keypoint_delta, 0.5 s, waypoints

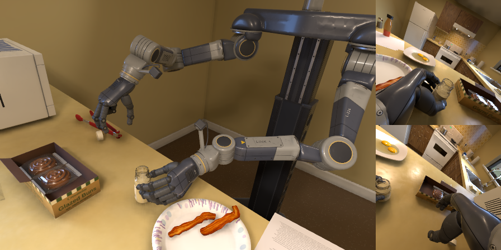R -194 325 601, 1 100 2, -78 2 -63, 62, tips 15 8 124, 24 85 125, 7 85 125, -10 40 66, -21 39 60. L -86 410 450, -92 38 8, 13 11 99, 36, tips 15 -22 124, 21 -73 125, 4 -72 125, -12 -67 121, -28 -68 109. Camera 1380, 3 46 89, 100 -6 0

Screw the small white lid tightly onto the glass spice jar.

R458503550514501459487500545t500500500i500500500m500500500r500500500l500500499 L500500500498499485502502514t500471491i499519495m500509497r500503499l500500500
